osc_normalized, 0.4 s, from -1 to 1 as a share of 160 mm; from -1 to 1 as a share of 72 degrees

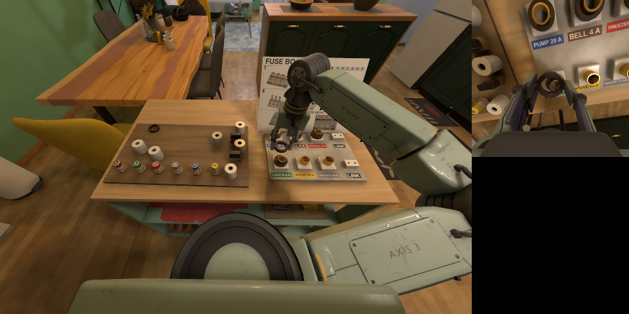R 604 -157 114, 0 1 -100, -21 -98 -1, 48. Base. Head 1 53. Camera 230 1 538, 60 1 -80, 1 -100 0

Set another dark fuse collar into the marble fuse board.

[-0.126, -0.450, -0.057, -0.002, -0.002, -0.007, 0.32, 0.000, 0.000, 0.000, 0.000, 0.000]
